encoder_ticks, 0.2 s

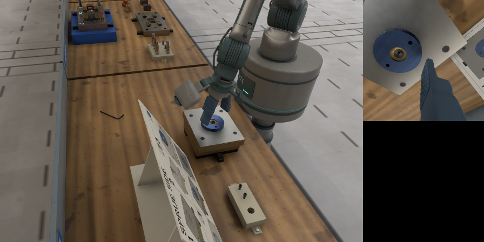R joints -39 34 110 -21 31 120, 481 301 977, 20 -8 -98, 88 46 14, 90. Torso joints 263. Base. Camera 818 983 1584, -27 -73 -63, -95 31 4
1608,2439,3300,1809,2404,3408,90,263,0,0,2048

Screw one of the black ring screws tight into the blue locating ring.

1608,2438,3298,1811,2407,3406,90,263,0,0,2048
